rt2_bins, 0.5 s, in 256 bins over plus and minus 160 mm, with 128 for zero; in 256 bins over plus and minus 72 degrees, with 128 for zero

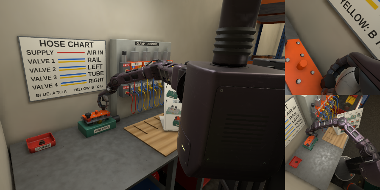R 479 -585 124, 0 0 -100, 91 -42 0, 28, tips 13 18 105, 20 58 106, 5 59 106, -8 34 55, -18 32 50. Base. Camera 203 325 497, 4 -95 -30, -100 -5 4

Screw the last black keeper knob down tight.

0 128 128 127 128 128 86 223 129 138 125 128 125 127 127 125 126 128 128 126 128 128 126 128 128 128
